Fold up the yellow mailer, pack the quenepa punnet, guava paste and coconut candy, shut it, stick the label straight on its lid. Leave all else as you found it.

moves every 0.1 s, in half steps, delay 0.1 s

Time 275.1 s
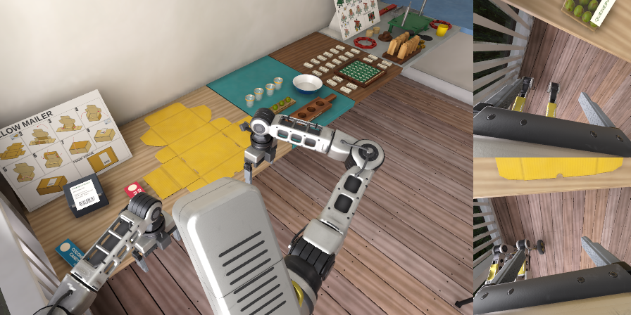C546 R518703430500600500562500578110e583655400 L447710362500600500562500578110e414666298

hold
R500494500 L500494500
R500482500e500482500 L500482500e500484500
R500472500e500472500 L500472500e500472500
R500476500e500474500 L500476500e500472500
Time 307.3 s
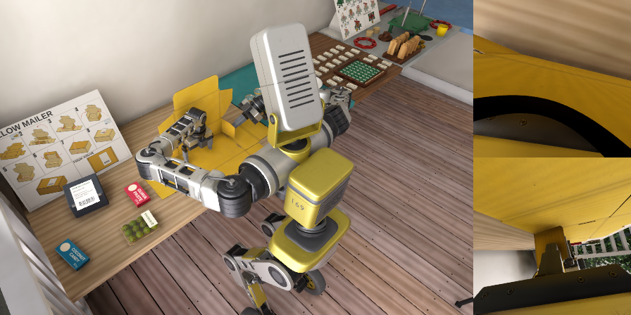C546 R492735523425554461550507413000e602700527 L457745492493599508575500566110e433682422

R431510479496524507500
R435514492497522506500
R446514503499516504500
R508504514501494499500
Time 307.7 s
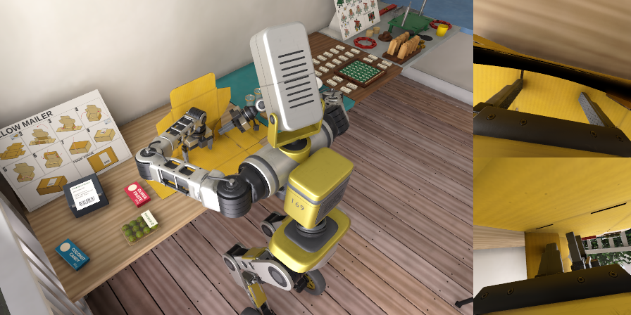C546 R478737517417548473534506406000e596703528 L457745492493599508575500566110e433682422

R578488518504470490500
R600474496517454477500
R583472462534448463500
R565480443547448453500
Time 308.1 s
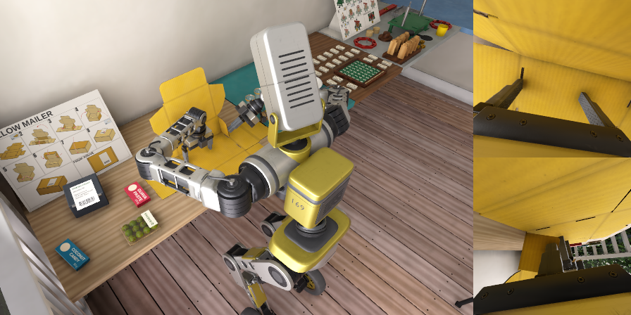C546 R490734517429559462553509416000e600699528 L457745492493599508575500566110e433682422

R555490436552452450500
R545496429554456449500
R540502421555460450500
R547512411551464455500
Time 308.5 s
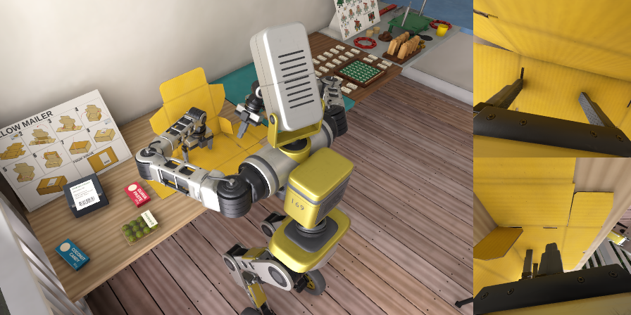C546 R501732502468591473581512443000e591691533 L457745492493599508575500566110e433682422

R558522402542470460500
R566530402531480469500
R568534409521486476500
R548526441511492486500
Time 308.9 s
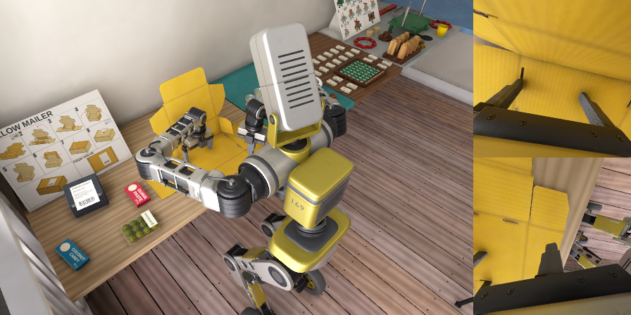C546 R514736482496600497593503462000e569691534 L457745492493599508575500566110e433682422

hold
R501502499
hold
R497504503
R497522503
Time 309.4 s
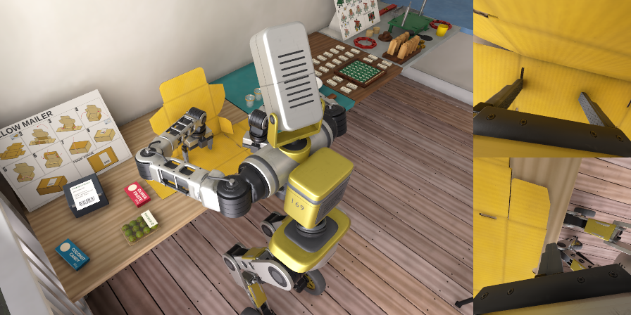C546 R518738476500600501594500465000e563693532 L457745492493599508575500566110e433682422

R497540503
R496540504499502499500
R494528506
R490516510
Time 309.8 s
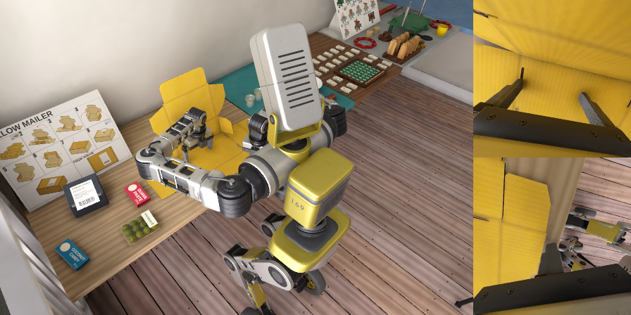C546 R518744476500600500593500464000e564697531 L457745492493599508575500566110e433682422

R486504517
R483492520
R484476516
R484460513
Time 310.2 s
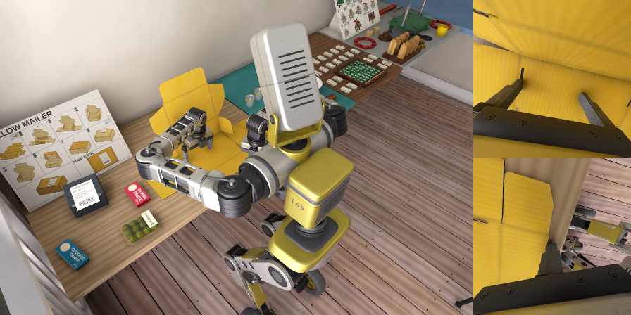C546 R517746478501600499593499464000e565697531 L457745492493599508575500566110e433682422

R480452514
R475448520500500506500
R467448527499500507500 L501530496
R459454530494508511500
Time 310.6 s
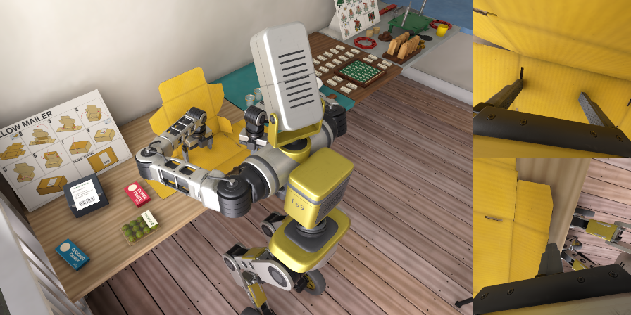C546 R515737480502600499593498464000e563692532 L457745493492599509575500567110e433682422

R460462525490514513500
R460474528486520514500e527490507 L500530494499502499500
R456484535482526516500e534494506
R455498542480528517500
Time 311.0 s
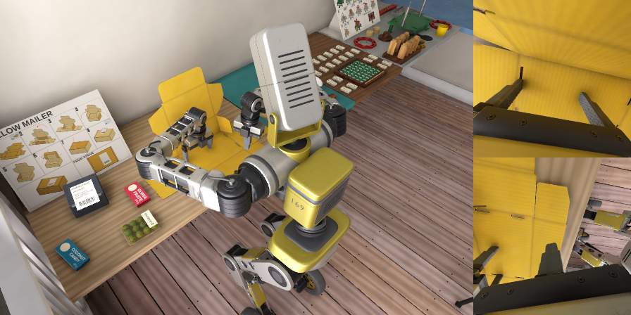C546 R507728486492599493589504455000e566688534 L457745493492599509575500567110e433682422

R455510548477530517500
R462516552477532514500
R470516552477530511500
R475520545480520511500
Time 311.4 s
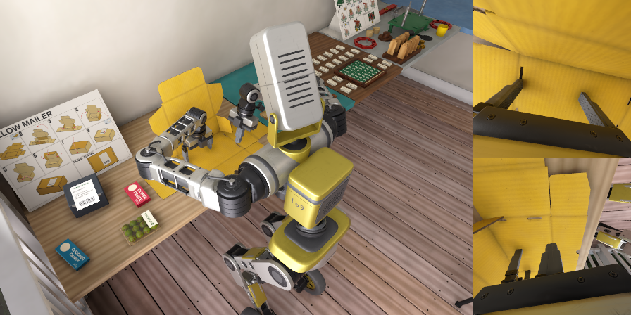C546 R498729496478596481576505436000e575691534 L457745493492599509575500567110e433682422

R473526538484508513500
R476528527493502510500
R482524518499500504500
R489518508
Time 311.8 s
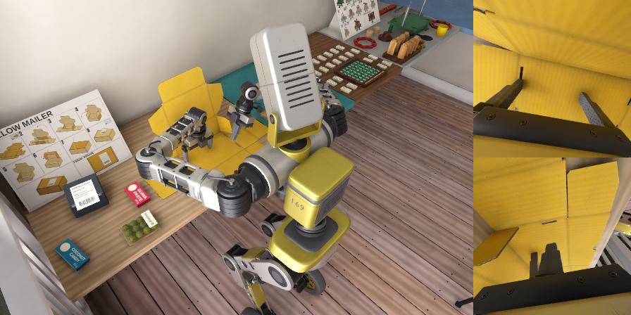C546 R493734504468591473570503429000e580695533 L457745493492599509575500567110e433682422

R494510506
R497504503
hold
R499502501
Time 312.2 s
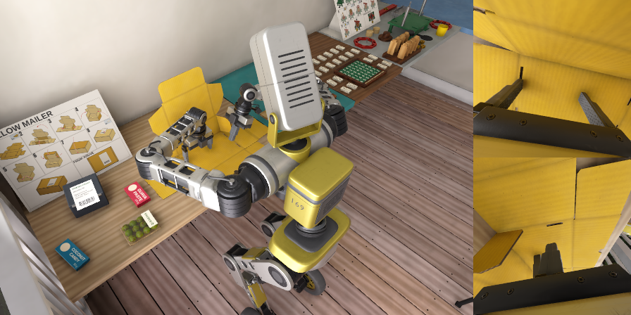C546 R492736505468591473570503429000e579695533 L457745493492599509575500567110e433682422

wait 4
R501498499
R521478476500496500500
R544458448503492503500
R561468431507482504500
R568494426508476506500
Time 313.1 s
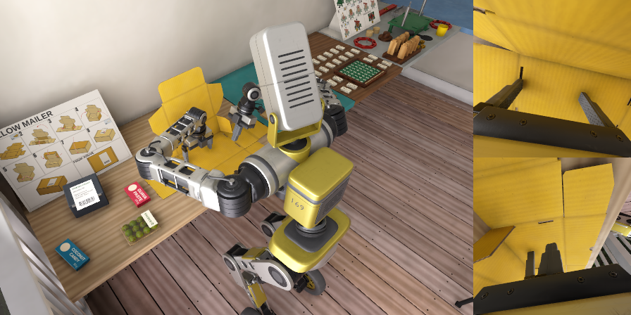C546 R495733501468591473571504430000e582694533 L457745493492599509575500567110e433682422

R581514459494486511500
R591526500475504520500
R583536524460512525500
R566544530458514528500
